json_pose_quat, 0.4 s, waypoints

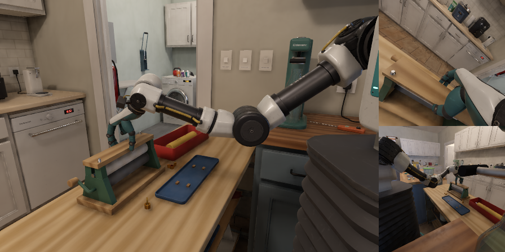R 663 -300 951, 0 0 -100, 91 -41 0, 53, tips 15 12 124, 24 81 126, 6 81 126, -10 43 56, -22 42 51. Base. Camera 425 432 1243, 2 -96 -29, -100 -2 0
{"arm": {"position": [0.663, -0.300, 0.951], "rotation": [0.001, 0.839, 0.544, 0.000], "gripper": 0.053, "thumb": [0.015, 0.012, 0.124], "index": [0.024, 0.081, 0.126], "middle": [0.006, 0.081, 0.126], "ring": [-0.010, 0.043, 0.056], "little": [-0.022, 0.042, 0.051]}, "base": [0.000, 0.000, 0.000]}

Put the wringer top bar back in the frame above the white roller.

{"arm": {"position": [0.662, -0.300, 0.949], "rotation": [0.001, 0.839, 0.544, -0.001], "gripper": 0.083, "thumb": [0.015, -0.004, 0.123], "index": [0.023, 0.098, 0.125], "middle": [0.006, 0.098, 0.125], "ring": [-0.010, 0.041, 0.062], "little": [-0.021, 0.039, 0.054]}}
